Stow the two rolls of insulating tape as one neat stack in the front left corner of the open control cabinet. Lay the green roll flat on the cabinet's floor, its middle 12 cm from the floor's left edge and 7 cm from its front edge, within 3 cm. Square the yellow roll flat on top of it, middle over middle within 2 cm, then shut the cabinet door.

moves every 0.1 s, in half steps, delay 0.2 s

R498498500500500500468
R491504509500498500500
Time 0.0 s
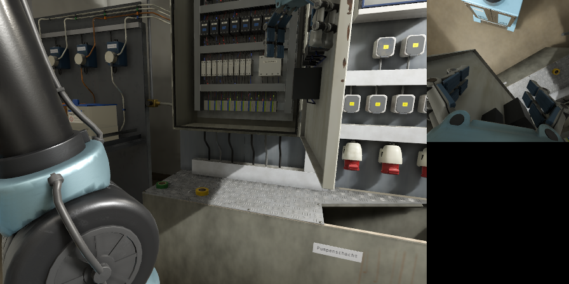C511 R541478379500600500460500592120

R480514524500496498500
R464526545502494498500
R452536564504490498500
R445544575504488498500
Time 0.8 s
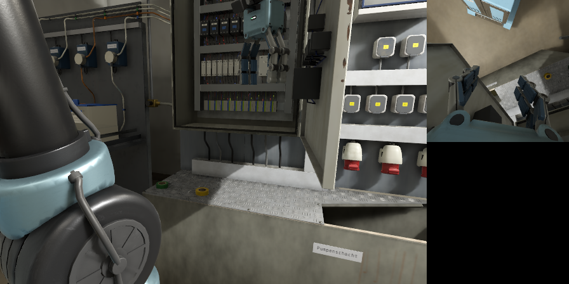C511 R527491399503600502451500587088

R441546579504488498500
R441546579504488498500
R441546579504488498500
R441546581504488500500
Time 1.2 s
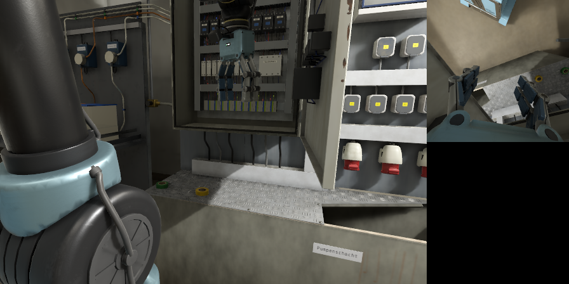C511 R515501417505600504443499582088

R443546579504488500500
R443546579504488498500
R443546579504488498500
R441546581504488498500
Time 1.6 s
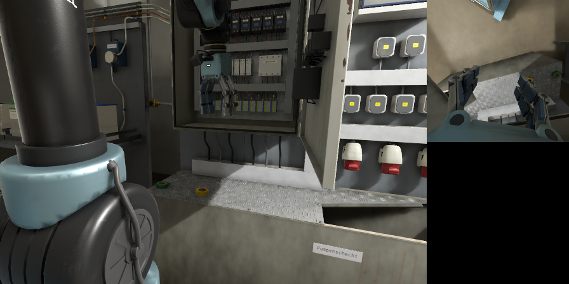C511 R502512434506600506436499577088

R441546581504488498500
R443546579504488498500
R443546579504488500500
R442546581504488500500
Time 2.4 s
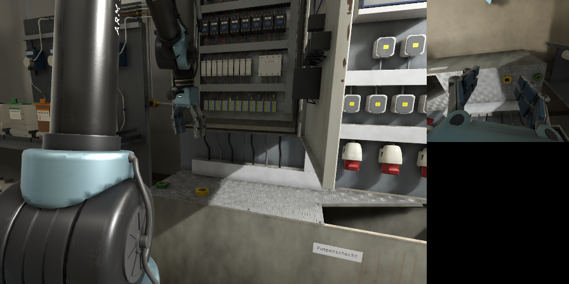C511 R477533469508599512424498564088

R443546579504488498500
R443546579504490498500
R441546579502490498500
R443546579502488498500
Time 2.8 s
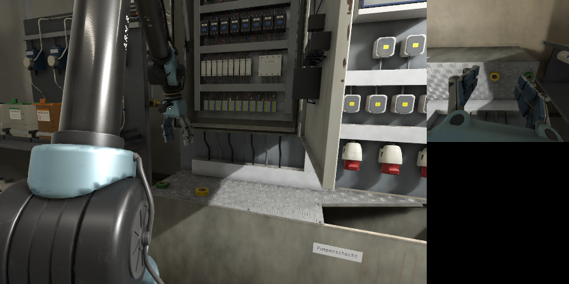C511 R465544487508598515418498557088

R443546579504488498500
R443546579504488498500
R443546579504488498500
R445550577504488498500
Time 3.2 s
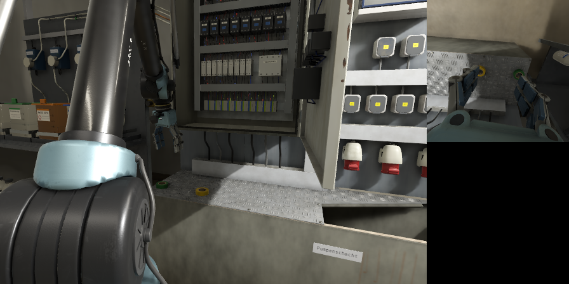C511 R451556506509598518413499549088

R447554576504490498500
R451562572502490498500
R458570568502490498500
R468576563504492498500
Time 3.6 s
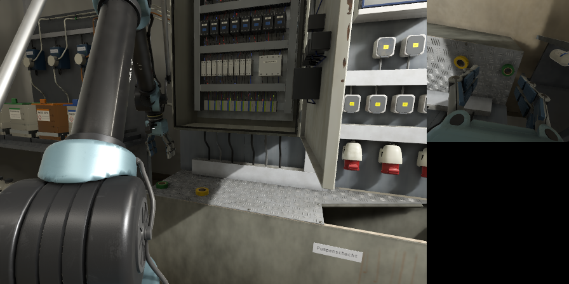C511 R441566521509598520410499543088

R475582554504494498500
R484580543
R493574530500498500500
R500556518
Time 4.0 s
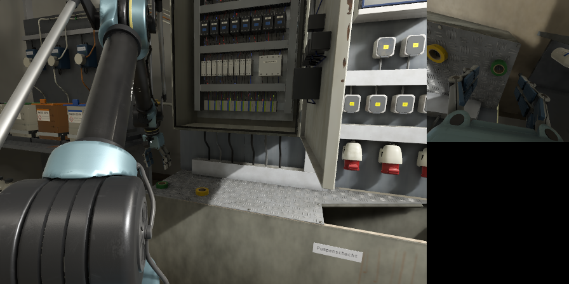C511 R435584534509597522407500538088

R501536510
R500518504
R500506500
hold
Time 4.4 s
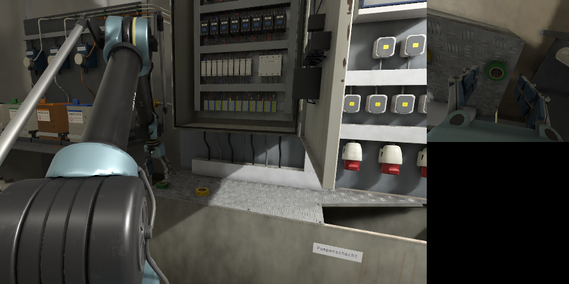C511 R435595538509597522407500537088

R498498500
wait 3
R498496500
hold
hold
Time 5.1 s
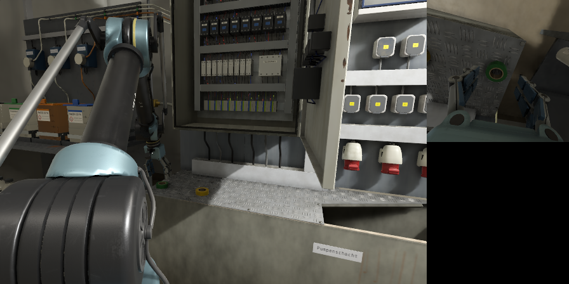C511 R435596538509597522407500537088

R498500500
R502516502
R505534507
R507544511
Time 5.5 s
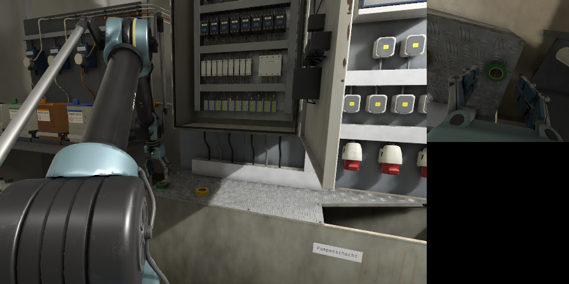C511 R435596538509597522407500537088

R505542510
R505534507
R504522504
hold
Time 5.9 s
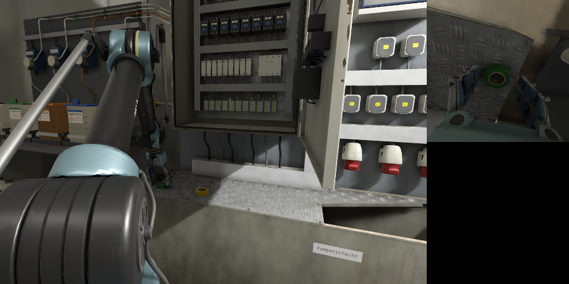C511 R436606540509597522407500537088

R500502500
hold
hold
R498498500500500500460
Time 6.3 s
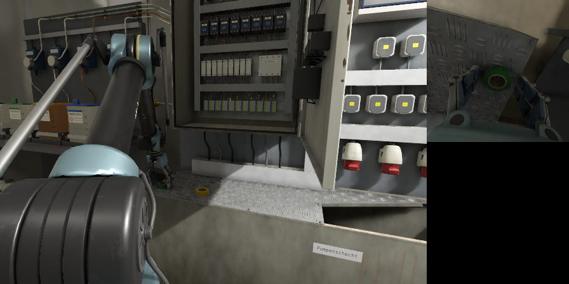C511 R437608541509597522407500537088

hold
hold
hold
hold
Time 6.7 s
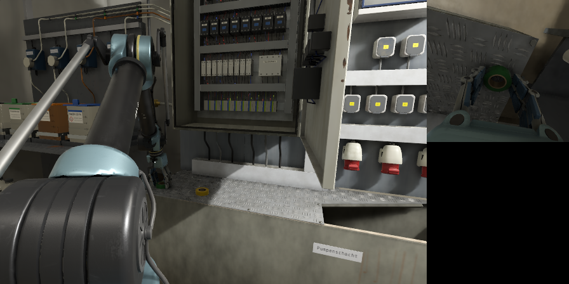C511 R437608541509597522407500537060

hold
R495478490
R492456481
R487432471
R487414463
R492404457
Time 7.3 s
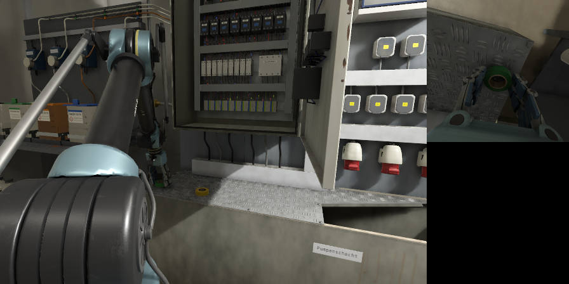C511 R436602538509597522407500537060

R500402460
R513402463
R527404466
R539408471
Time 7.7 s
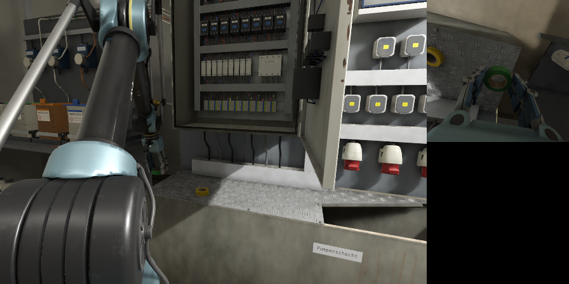C511 R435581530509597522407500537060

R547410474
R552412477
R554412477
R554414479
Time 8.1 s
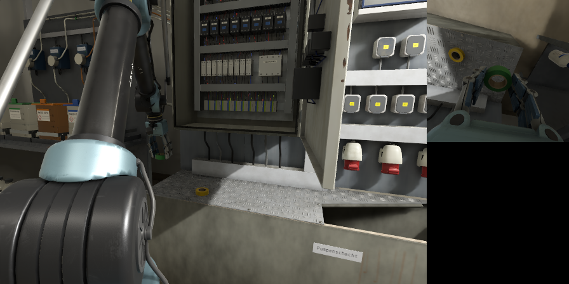C511 R443563524509597522407500537060

R556414479
R554414479
R556414481
R559416495
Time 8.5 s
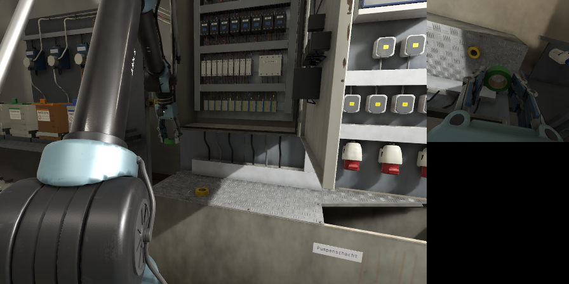C511 R455544519508597522407500537060

R563424516
R560448548
R556470573
R546492589502500498500
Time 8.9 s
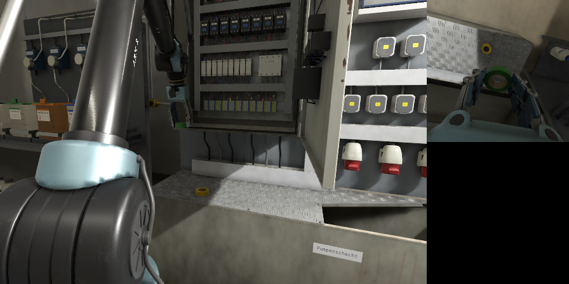C511 R470524520508597522407500537060

R538504592
R529516583
R522522564
R514524541
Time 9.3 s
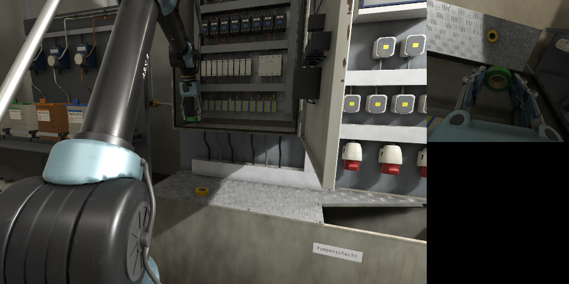C511 R479523536509597522407500537060

R506522523
hold
R498502502
hold
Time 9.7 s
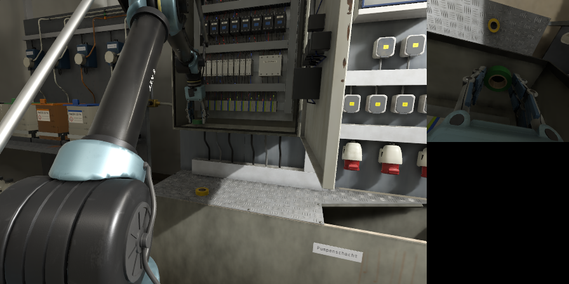C511 R483528546509597522407500537060

hold
hold
R498502500
R498506500
R498508500
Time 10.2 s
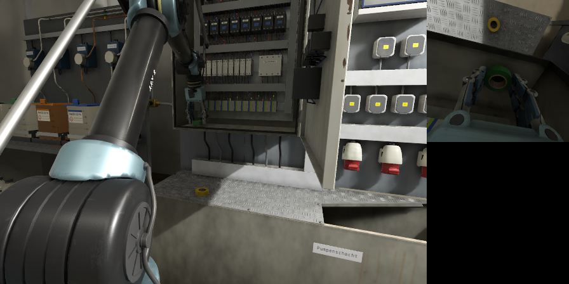C511 R483528546509597523407500537060

R498506498
R498506498
R498508500
R498508500
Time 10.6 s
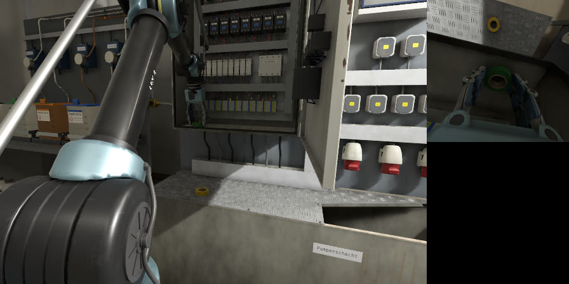C511 R483530546509597523407500537060

R498506500
R498498500
hold
hold
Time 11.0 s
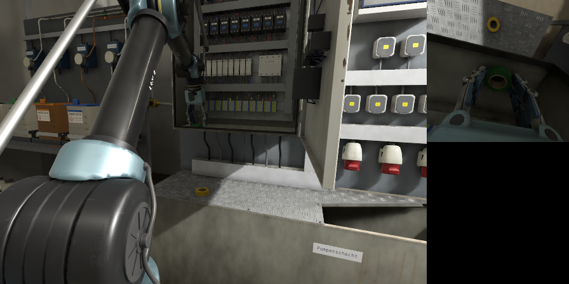C511 R483531546509597523407500537060

hold
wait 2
R498498498500500500528
hold
hold
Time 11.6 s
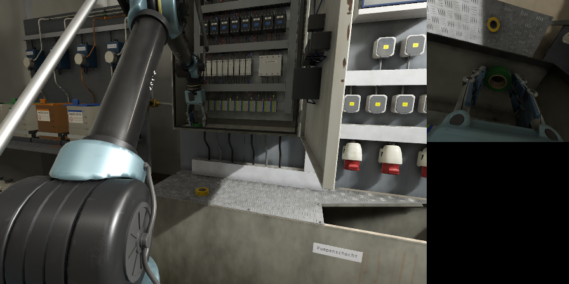C511 R483531546509597523407500537060

hold
R498494498
R495478490
R490464475
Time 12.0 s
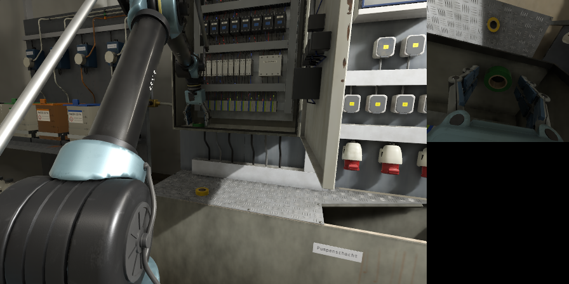C511 R483531546509597523407500537088

R481466446
R473476421
R470488405
R473502403
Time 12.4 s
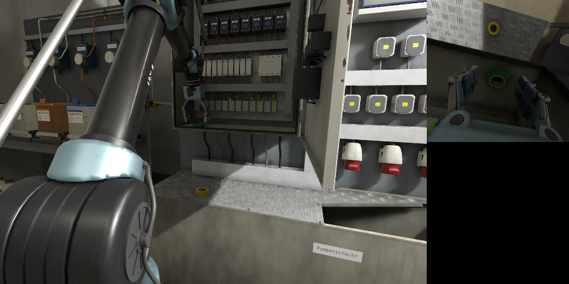C511 R480525538509597523407500537088

R480526408
R487550419
R499574440
R512588461
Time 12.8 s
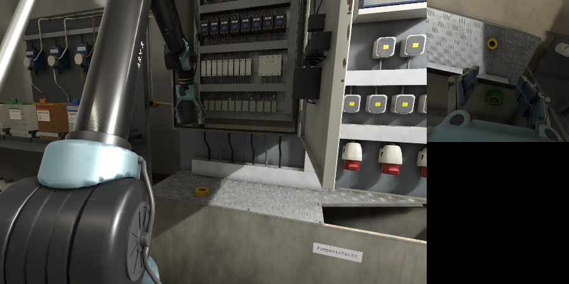C511 R476527520509597523407500537088

R520596480
R521598488
R521600494
R520598498
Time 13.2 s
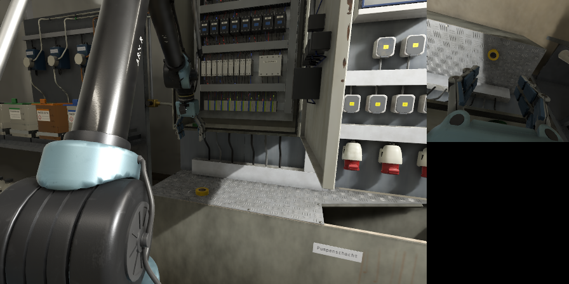C511 R478548510509597523407500537088

R520596502
R519596508
R517594514
R515590517
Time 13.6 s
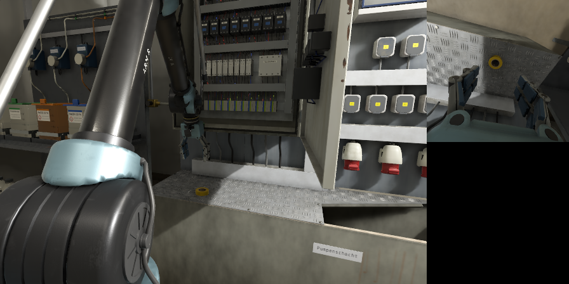C511 R483568510509597523407500537088

R512576519
R508560519
R505540514
R503524510
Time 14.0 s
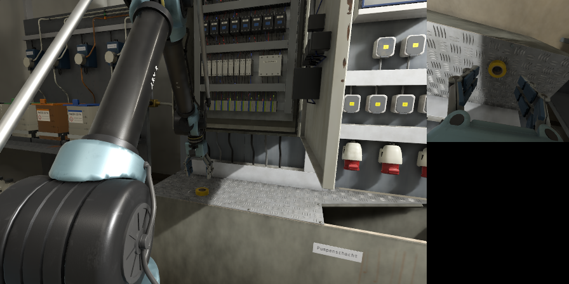C511 R486588513509597523407500537088

hold
R498500500
hold
hold
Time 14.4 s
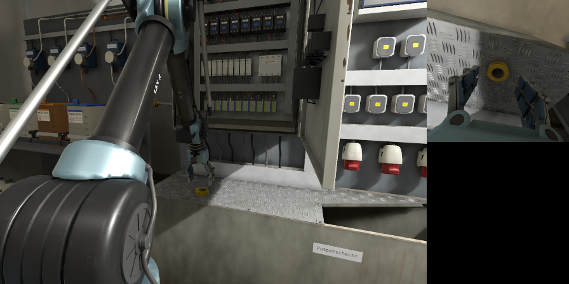C511 R487595516509597523407500537088

R500518504
R501538510
R503548512
R503546510
